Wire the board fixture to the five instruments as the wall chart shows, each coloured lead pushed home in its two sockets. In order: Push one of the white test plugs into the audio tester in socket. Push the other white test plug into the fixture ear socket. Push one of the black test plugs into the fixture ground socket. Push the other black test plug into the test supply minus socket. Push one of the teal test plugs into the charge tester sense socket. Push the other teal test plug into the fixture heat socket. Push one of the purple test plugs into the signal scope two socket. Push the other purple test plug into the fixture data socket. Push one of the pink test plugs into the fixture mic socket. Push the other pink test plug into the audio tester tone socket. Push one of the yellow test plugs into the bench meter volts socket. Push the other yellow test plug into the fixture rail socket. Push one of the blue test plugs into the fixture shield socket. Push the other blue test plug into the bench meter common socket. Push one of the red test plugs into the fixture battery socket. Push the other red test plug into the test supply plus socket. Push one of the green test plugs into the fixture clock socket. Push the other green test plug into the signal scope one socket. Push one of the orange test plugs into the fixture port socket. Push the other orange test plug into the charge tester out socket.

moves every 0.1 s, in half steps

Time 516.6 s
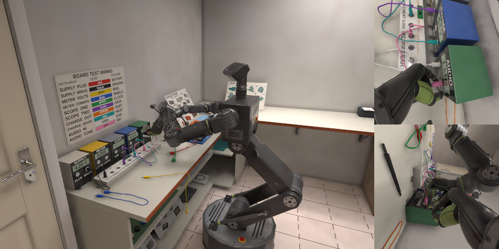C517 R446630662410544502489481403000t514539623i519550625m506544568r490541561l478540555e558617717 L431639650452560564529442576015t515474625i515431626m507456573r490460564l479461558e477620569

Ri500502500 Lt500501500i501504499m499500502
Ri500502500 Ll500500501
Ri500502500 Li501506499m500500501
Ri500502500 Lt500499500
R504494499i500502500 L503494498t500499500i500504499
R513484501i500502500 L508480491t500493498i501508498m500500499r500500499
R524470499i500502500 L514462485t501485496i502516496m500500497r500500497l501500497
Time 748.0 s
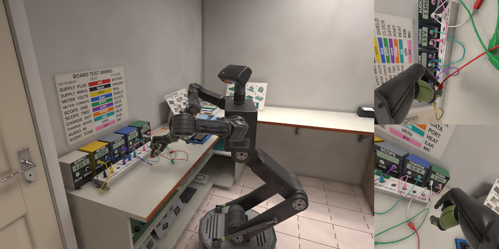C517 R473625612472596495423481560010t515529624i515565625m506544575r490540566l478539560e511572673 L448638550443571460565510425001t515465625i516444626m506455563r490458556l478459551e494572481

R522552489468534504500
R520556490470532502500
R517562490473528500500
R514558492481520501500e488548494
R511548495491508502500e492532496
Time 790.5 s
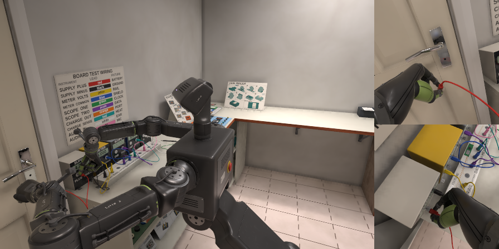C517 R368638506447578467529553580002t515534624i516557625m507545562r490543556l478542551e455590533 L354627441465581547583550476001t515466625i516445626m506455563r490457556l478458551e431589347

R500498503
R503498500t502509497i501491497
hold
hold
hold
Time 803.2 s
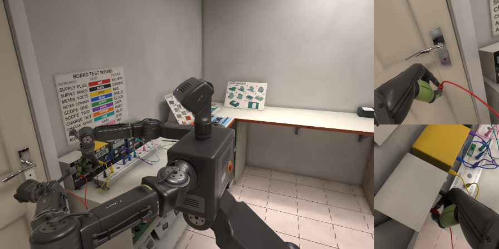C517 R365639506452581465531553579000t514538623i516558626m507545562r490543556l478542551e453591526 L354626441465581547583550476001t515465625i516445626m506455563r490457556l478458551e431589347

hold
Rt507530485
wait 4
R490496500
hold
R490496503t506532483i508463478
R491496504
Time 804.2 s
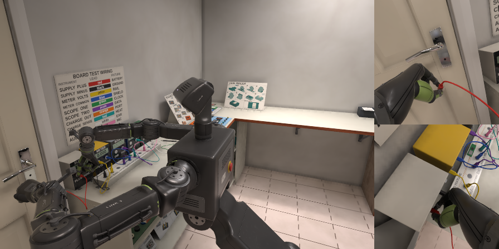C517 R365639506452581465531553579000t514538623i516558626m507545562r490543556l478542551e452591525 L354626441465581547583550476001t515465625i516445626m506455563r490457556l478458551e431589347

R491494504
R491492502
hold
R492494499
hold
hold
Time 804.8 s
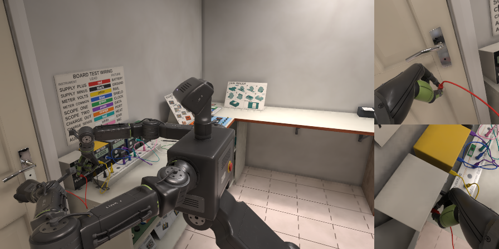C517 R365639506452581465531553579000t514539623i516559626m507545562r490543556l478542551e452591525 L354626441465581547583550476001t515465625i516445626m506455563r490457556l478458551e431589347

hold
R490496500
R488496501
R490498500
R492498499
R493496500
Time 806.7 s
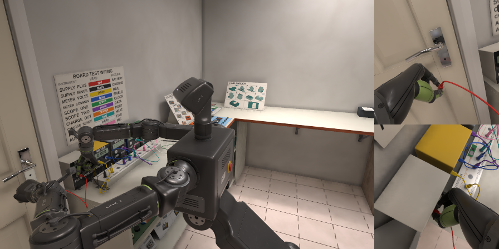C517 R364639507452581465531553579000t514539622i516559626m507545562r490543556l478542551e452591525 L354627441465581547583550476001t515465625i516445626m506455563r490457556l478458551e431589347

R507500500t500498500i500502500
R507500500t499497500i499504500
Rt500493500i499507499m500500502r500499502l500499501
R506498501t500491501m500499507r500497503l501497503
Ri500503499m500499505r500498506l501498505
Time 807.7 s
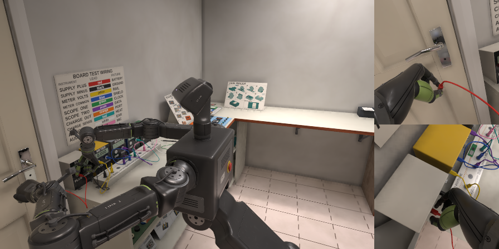C517 R365639507451580465530553579012t515528624i515567625m506543573r490540563l478540557e453592528 L354627442465581547583550476001t515465625i516445626m506455563r490457556l478458551e431589347

R518474511r500500502l500500501 L523496538507494492500
R527468520r500500502 L536496566509490488500
R535466527500502500500r500500502l500499501 L546496583512486486500
R538468532501502502500 L552496591512486486500e451490558
R540472535498500501500e527482554 L552496591512486486500e450490567
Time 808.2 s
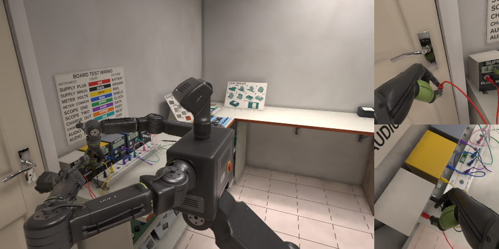C517 R372631512450580466531553579012t515528624i515567625m506543574r490540566l478539559e457588539 L364626459469580551590542489001t515465625i516445626m506455563r490457556l478458551e421588358

R544476540489500498500l501500501 L551496589512486486500e449496579
R546478543478500494500 L551498589512486486500e452494590
R549484546474498492500 L550498592512486489500e455494597
R549488551473498490500 L552500591511484487500e460500604
R552486554471498491500 L552500591512484486500e467504611
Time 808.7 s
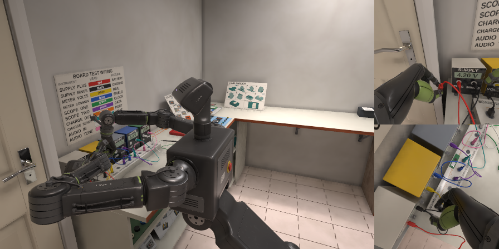C517 R384627522453575454533563570012t515528624i515567625m506543574r490540566l479539560e468588556 L377626482471578556594532504001t515465625i516445626m506455563r490457556l478458551e409587382

R553490555471498491500 L551502589511484487500e476506612
R554492557470498492500 L551506589511484487500e485512618
R557492557470498492500 L551504589513482488500e492514615
R559496561469498491500 L552508588514480485500e503516619
R561498562466498490500 L551510587514478485500e512520618
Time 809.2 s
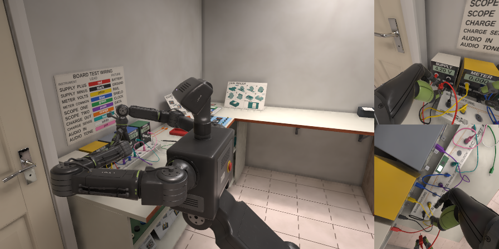C517 R400624539460561431538579548012t515528624i515567625m506543574r490540566l479539560e483593570 L392627509471574561595516526001t515465625i516445626m506455563r490457556l478458551e406590414

R563500566463498490500 L550516585515478484500e521532613
R560500565461496491500 L546520580517476485500e527532602
R548502552460496490500 L540528568513480488500
R535500534463496490500 L532530554510484490500
R517500513478496494500 L519532533
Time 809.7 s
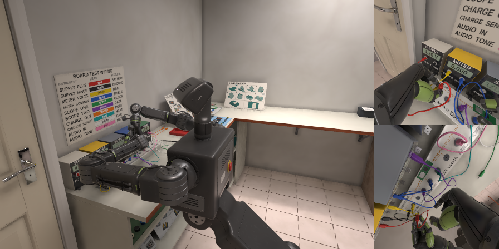C517 R415624554467535412544588518012t515528624i515567625m506543574r490540566l479539560e493599576 L404634530468570564589500545001t515465625i516445626m506455563r490457556l478458551e413598440

L511528515
L504516502503500500500
hold
R502498499 L500498497500500500500
hold
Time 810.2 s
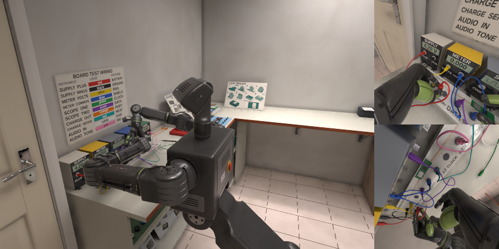C517 R415624554468532411545588516012t515528624i515567625m506543574r490540566l479539560e493600576 L405638532468569564589499546001t515465625i516445626m506455563r490457556l478458551e415601443

L502498499
hold
hold
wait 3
R501498494 L499496496
hold
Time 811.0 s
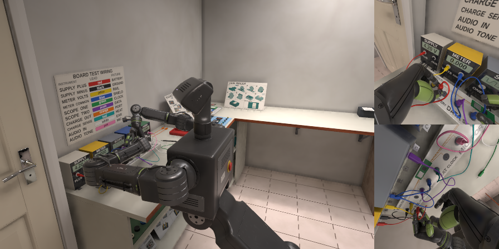C517 R415624554468533411545588516012t515528624i515567625m506543574r490540566l479539560e492600576 L405638532468570564589499546001t515465625i516445626m506455563r490457556l478458551e415601443

R501498494 L499498496
hold
hold
L499502506
L497506512502500499500
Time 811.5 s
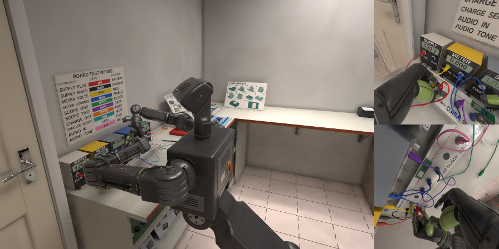C517 R415624554468532411545588516012t515528624i515567625m506543574r490540566l479539560e493600576 L404639533468569564589499546001t515465625i516445626m506455563r490457556l478458551e415602443

L493512520
L489514525502500499500e512528513
L493514518t502478492e512532513
L498512507502500499500e507526502
Le504516502
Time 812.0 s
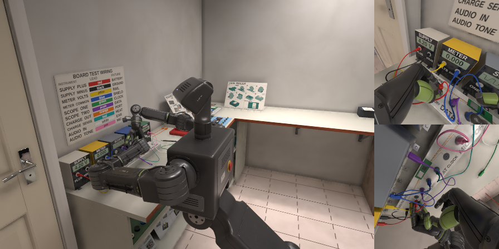C517 R415624554468532411545588516012t515528624i515567625m506543574r490540566l479539560e493600576 L403643538469569565589497546000t515465625i516445626m507455563r490457556l478458551e417608446

hold
hold
L499498498
hold
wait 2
L500500497
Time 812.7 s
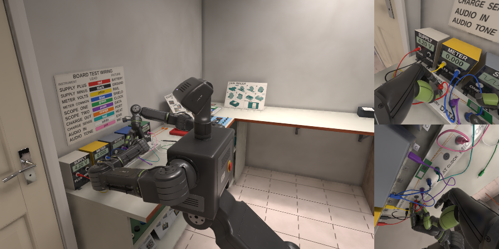C517 R415624554468532411545588516012t515528624i515567625m506543574r490540566l479539560e492600576 L403643538469569565589497546000t514465625i516445626m507455563r490457556l478458551e417608446

L500502500
L500506500
L500506497e504514502
L500504497e504522499
L500504497e504520499
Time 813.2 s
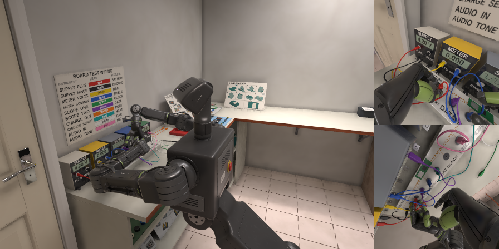C517 R415624554468533411545588516012t515528624i515567625m506543574r490540566l479539560e492600576 L403644539469569565589497546001t514465625i516445626m506455563r490457556l478458551e418611446

Le504512502
hold
hold
L500504497t503474489i504525488
L500508500t505463481i507535479r500500501
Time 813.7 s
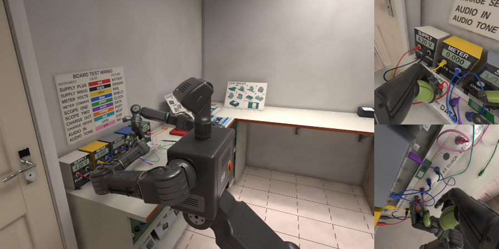C517 R415624554468532411545588516012t515528624i515567625m506543574r490540566l479539560e492600576 L403645539469569565589497546000t515465625i517445626m506455563r490457556l478458551e418613445

L500508500t505461480i507537478
L500508500i507537477
L502508499
L502508496t506461479r500500499
L501506494
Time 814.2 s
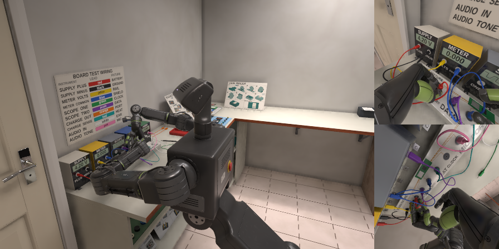C517 R415624554468532411545588516012t515528624i515567625m506543574r490540566l479539560e492600576 L403646539469569565589497546000t514464624i517445626m506455563r490457556l478458551e419613446

L502506493
L502508496
L500508500
L501510502
L501510502
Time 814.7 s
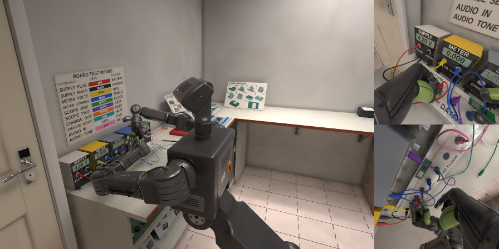C517 R415624554468533411545588516012t515528624i515567625m506543574r490540566l479539560e492600576 L403646539468569566589497546000t514464624i517444626m506455563r490457556l478458551e419614446

L503512500
L502512499
hold
hold
L502510499
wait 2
L503512500
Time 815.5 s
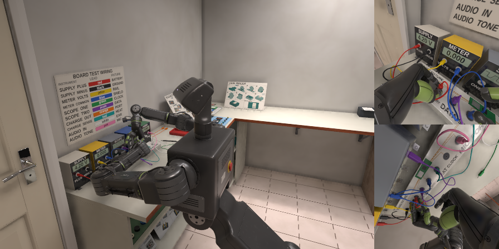C517 R415624554468533411545588516012t515528624i515567625m506543574r490540566l479539560e492600576 L403646539468568566589497546000t514464624i517444626m506455563r490457556l478458551e419614446

L503514500
L504516502
L503518500
hold
L503518498
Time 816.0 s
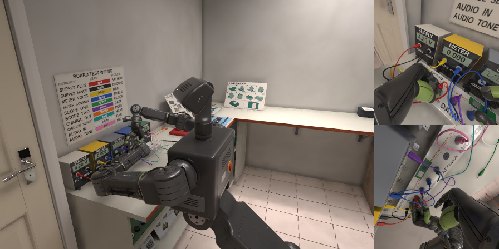C517 R415624554468533411545588516012t515528624i515567625m506543574r490540566l479539560e492600576 L403647539468568566589497546000t514464624i517444626m506455562r490457556l478458551e419614446

hold
L505512496
L504512499
hold
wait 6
L503506500t505465483i507535480m500500501r500500501
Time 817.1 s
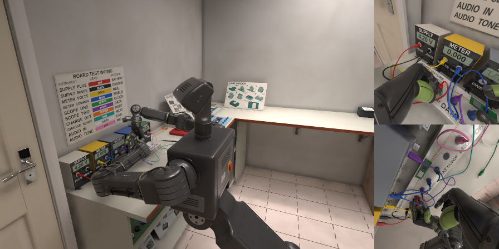C517 R415624554468533411545588516012t515528624i515567625m506543574r490540566l479539560e492600576 L403647539468568566589497546000t515464624i517444626m507455562r490457556l478458551e419615446

L502502499t503481492i503518491m500502503r500500503l501502503
L502500499t501501499i500498498m500501507r500502508l501502506
L500498497t500508500i498490499m500500510r500502505l501502507
L499496498t500509501i497490500m500499510r500501503l500501505
Lt500509501i497492500m499498508r500500502l500501503
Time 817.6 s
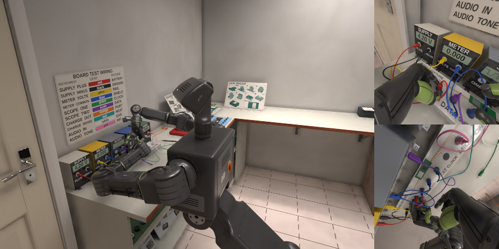C517 R415624554468532411545588516012t515528624i515567625m506543574r490540566l479539560e493600576 L404647539469569565589497546008t515469624i516436625m507458571r490459562l479460558e419615446

Lt500503500i498494500m499498507
Lr500500502
Lm499497504r500500502
hold
Li499499500
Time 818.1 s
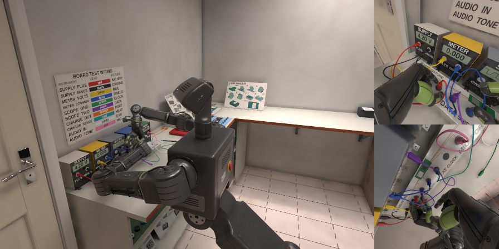C517 R415624554468532411545588516012t515528624i515567625m506543574r490540566l479539560e492600576 L404647539469569565589497546013t515472624i515432625m506457575r490459565l479461559e419615446

R500496500 L491494492i499500501
R508488514 L494476485m500497502
R517482527 L498454477i500501500e485474486
R532480534501498504500 L504430475498504501500i500501500e481460484
R544482530503494510500 L508416477494510502500m500500499e483452490
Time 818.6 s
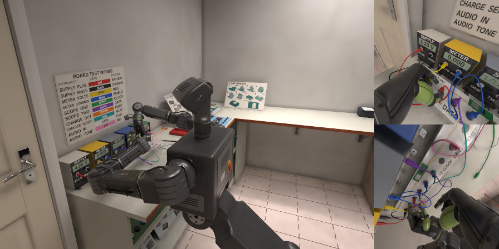C517 R419622559468532411544588516012t515528624i515567625m506543574r490540566l479539560e495598577 L404639536469569565589497545013t515472624i515434625m506455577r490459565l479461559e417610444

R546492516506486518500 L505424486484520505500
R540502500508478528500 L500442497476528505500i500501500
R538510487511476532500 L495454504472530506500m500501499
R538516477511476532500 L492460509472530508500m500501499
R538520470512476533500 L491464512470530510500m500501499
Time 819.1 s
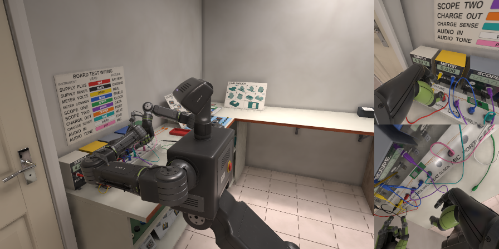C517 R430623559477533408517594530012t515528624i515567625m506543574r490540566l479539560e511602582 L404624535479581554597510522013t515472624i515434626m506456575r490459565l479461559e414597442

R540522466512476533500 L489468513470530510500m500501499e504454509
R540524460514476532500 L491472514471528511500
R538526457514476532500 L490476517469526512500
R535526457514476532500 L490480520468524514500
R532524459514478529500 L490482517469522512500
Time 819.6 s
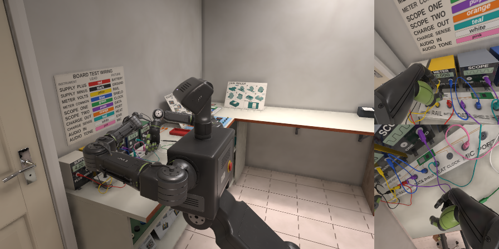C517 R440630550486539409483590541012t515528624i515567625m506543574r490540566l479539560e528605584 L401619539480592535597523495012t515472624i515434626m506456575r490459565l479461559e416587446

R525516469512484523500 L494486512477516509500
R515508479508490514500 L496490505485508506500
L498494501492504503500
R502500496501498502500
R500498497
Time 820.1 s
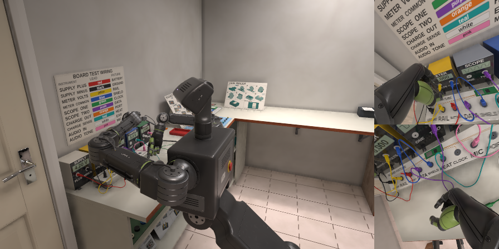C517 R444634544490544411465582545012t515528624i515567625m506543574r490540566l479539560e534605584 L399617541477595521594527481012t515472624i515434626m506456575r490459565l479461559e419583449

hold
hold
B499497501
B497492504
B495487507
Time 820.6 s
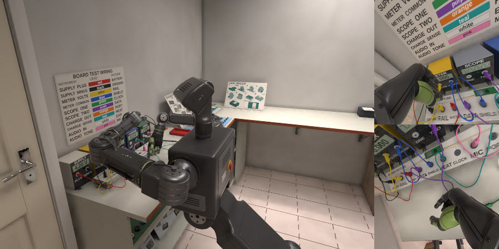C517 R445634545491545411464582545012t515528624i515567625m506543574r490540566l479539560e534605585 L400617541477595521595527482012t515472624i515434626m506456575r490459565l479461559e420584450

B493482509
B490476512
B488471515
B487466517
B486462519
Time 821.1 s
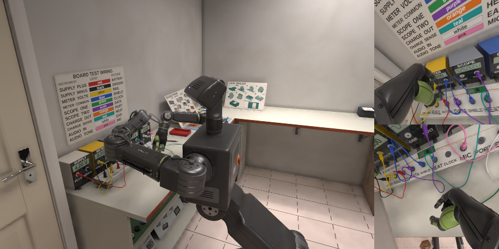C517 R452634553496544411462582543012t515528624i515567625m506543574r490540566l479539560e538604597 L407616547476595520595527487012t515472624i515434626m506456575r490459565l479461559e431584456

B484458521
R502498499 B483454523
B481450525
B480447527
B479444528
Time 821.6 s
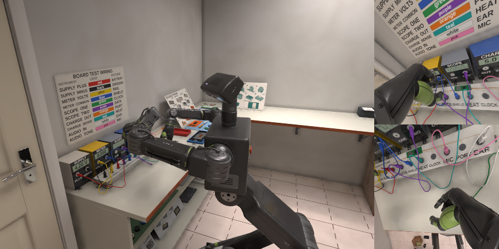C517 R461634566503544410459582539012t515528624i515567625m506543574r490540566l479539560e544604618 L417617556474595518596527495012t515472624i515434626m506456575r490459565l479461559e450584468

B478442529
B478440531
B478439531
B477438531
B477437532
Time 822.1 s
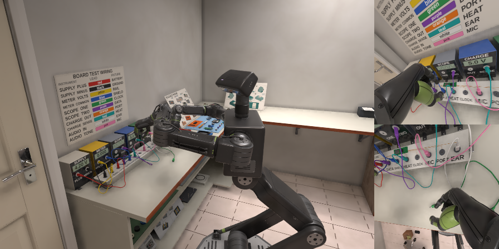C517 R473634587515544412454582534012t515528624i515567625m506543574r490540566l479539560e548605646 L431617571472595514596527507012t515472624i515434626m506456575r490459565l479461559e472584486

B477437532
B477438531
B477439530
B478441530
B479443529
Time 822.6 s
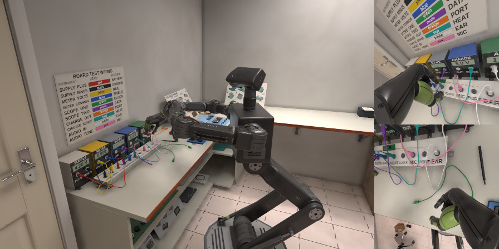C517 R482634607525544414450582528012t515528624i515567625m506543574r490540566l479539560e549605676 L442617587471595511594527519012t515472624i515434626m506456575r490459565l479461559e493584507

B480445528
B480448526
B481451525
B483455523
B484459521
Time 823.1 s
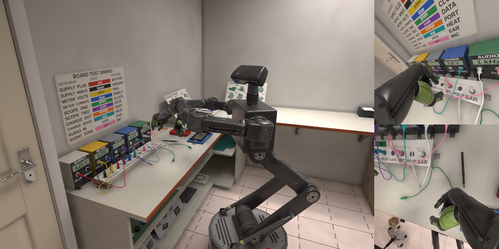C517 R488634624533544417448582523012t515528624i515567625m506543574r490540566l479539560e547605700 L449617600470595508592527528012t515472624i515434626m506456575r490459565l479461559e508584526

B486463519
B488467517
B489472514
B491478511
B493483508
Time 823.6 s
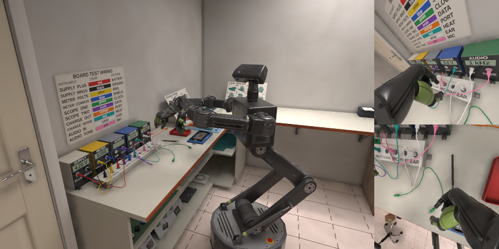C517 R490634635538544419447582520012t515528624i515567625m506543574r490540566l479539560e545605714 L453617609469595506591527533012t515472624i515434626m506456575r490459565l479461559e517584539

R502498496500500500500 B495488506
B498494504
hold
hold
hold
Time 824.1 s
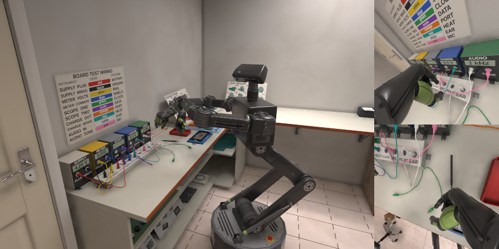C517 R490634635539544419447582519012t515528624i515567625m506543574r490540566l479539560e544605717 L453617609470595506590527534012t515472624i515434626m506456575r490459565l479461559e518584541

hold
hold
hold
hold
hold
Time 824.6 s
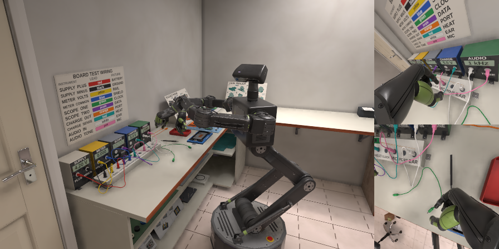C517 R490634636539544419447582519012t515528624i515567625m506543574r490540566l479539560e544605717 L453617609469595506590527534012t515472624i515434626m506456575r490459565l479461559e518584541

R502496499500494507500 L509498486492504499500
R502496499500488517500 L517500473483508497500
R500496497499484526500 L525502457474510495500
R499494498499478533500 L533506441464512492500
R499492498500476534500 L539508434460512490500
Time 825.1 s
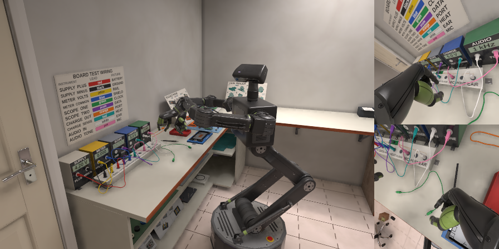C517 R489634636540553425428569510012t515528624i515567625m506543574r490540566l479539560e546604718 L459618598474595486594529519012t515472624i515434626m506456575r490459565l479461559e519581535

R499494498503476535500 L539510432459510488500e508474467
R502494499502476533500 L538514433459510488500
R500494500504476532500 L537516436459508488500
R499494498504476532500 L535522440459506485500
R499494498505476531500 L530526443460504482500
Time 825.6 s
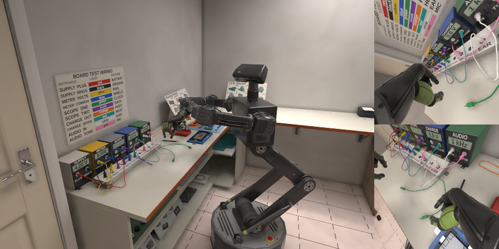C517 R489634636538567436410543493012t515528624i515567625m506543574r490540566l479539560e549604719 L469623579482586452598521502012t515472624i515434626m506456575r490459565l479461559e520577527

R502494499506476528500 L528530450460504482500
R502494499506474528500 L525534457461504484500
R500494497507474530500 L520542466471502487500e497506510
R499494498506474528500 L515546474480500490500
R502494499504478522500 L510536483
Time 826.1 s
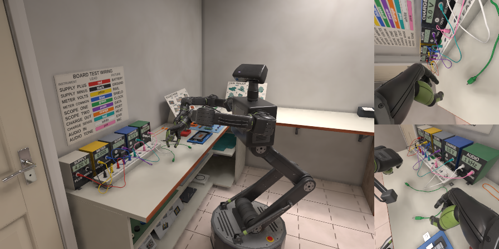C517 R488633637532580450406520472012t515528624i515567625m506543574r490540566l479539560e550603720 L474634568491571430599509496012t515472624i515434626m506456575r490459565l479461559e520578528

R502494499502486513500 L504524492
R502496499502494506500 L503510498500500500500
hold
hold
R503498498
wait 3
